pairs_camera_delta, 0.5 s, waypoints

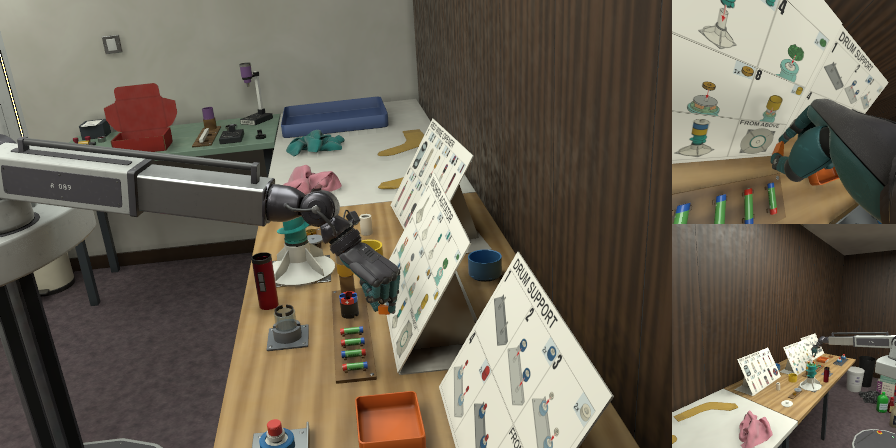R 95 161 1390, 12 92 37, 83 11 -54, 1, tips 15 31 122, 16 63 122, 7 32 75, -8 29 68, -17 31 60. Base. Camera 1555, -10 -92 -37

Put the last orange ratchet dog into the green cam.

position x=-57 y=-110 z=+142 rotation rx=-1.3 ry=-12.9 rz=-4.7 grip=-1 thumb thumb_x=+1 thumb_y=+7 thumb_z=-2 index index_x=+1 index_y=-5 index_z=-1 middle middle_x=+0 middle_y=+0 middle_z=+0 ring ring_x=+0 ring_y=+0 ring_z=-1 little little_x=+0 little_y=+0 little_z=+2
